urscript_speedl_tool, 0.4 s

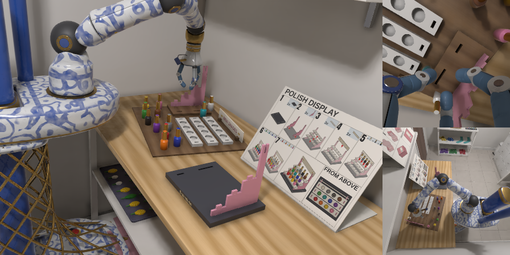R 38 475 1439, -1 100 0, -32 0 95, 30, tips 0 -23 147, 20 11 146, -20 12 146. Base. Camera 626, 4 42 90, 100 -10 0

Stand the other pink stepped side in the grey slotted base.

speedl(in_tool([-0.022, 0.182, 0.027, 0.00, 0.01, 0.03]), a=5)
rq_move(201)
set_thumb([0.000, 0.000, 0.000])
set_index([0.000, 0.000, 0.000])
set_middle([0.000, 0.000, 0.000])
set_base([0.000, 0.000, 0.000])
